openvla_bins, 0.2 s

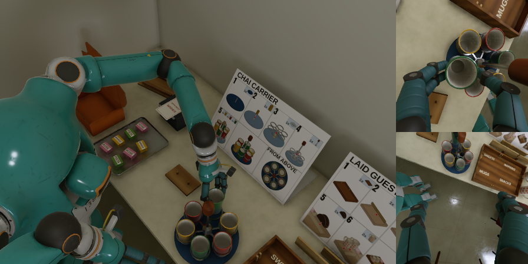R -145 265 803, 35 42 84, 85 23 -47, 126, tips 0 -75 146, 12 74 147, -12 74 147. L 53 204 1169, 17 84 52, -48 53 -70, 49, tips 0 33 145, 12 -33 147, -12 -33 147. Base. Camera 1894, 1 -65 -76

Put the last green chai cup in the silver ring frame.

128 128 128 128 128 128 255 128 128 128 128 128 128 128 128 128 128 131 130 130 128 128 68 128 128 128 128 128 128 128 128 128 128 128 128
